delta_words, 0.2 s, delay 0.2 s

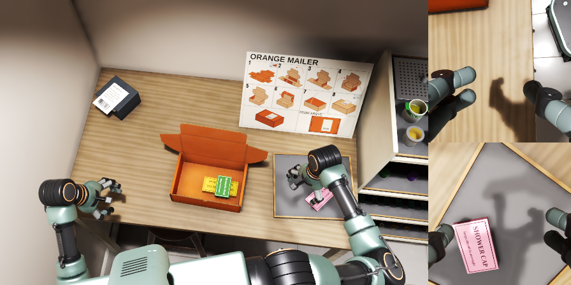R 283 1291 433, -7 100 -3, -56 -1 83, 84, tips 0 -51 145, 12 50 147, -12 50 147. L -314 1220 376, 36 91 20, -21 29 -93, 43, tips 0 31 145, 12 -29 147, -12 -30 146. Base. Camera 1398, 0 91 42, 100 0 0

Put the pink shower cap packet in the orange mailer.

R right 86 down 31 away 11 tipaway 1 ccw 8 tipright 2 open 1t500500500i500500500m500500500 L near 1 open 1t500500500i500500500m500500500 B500500500
